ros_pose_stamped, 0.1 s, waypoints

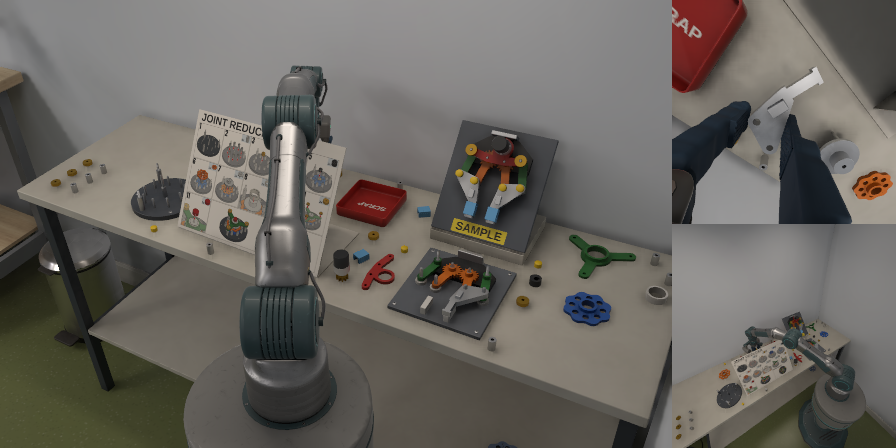R 591 481 921, -3 6 -100, -62 78 6, 42. Base. Camera -538 -680 1911, 59 56 -59, 66 -75 -5
pose: {position: {x: 0.5906, y: 0.4812, z: 0.9207}, orientation: {x: 0.329, y: -0.944, z: -0.031, w: 0.005}}
gripper: {position: 0.0420}
base: {forward: 0.0000, left: 0.0000, turn_left: 0.000}

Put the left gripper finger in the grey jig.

pose: {position: {x: 0.6172, y: 0.4494, z: 0.9470}, orientation: {x: 0.325, y: -0.945, z: -0.030, w: 0.010}}
gripper: {position: 0.0341}
base: {forward: -0.0003, left: 0.0012, turn_left: 0.000}
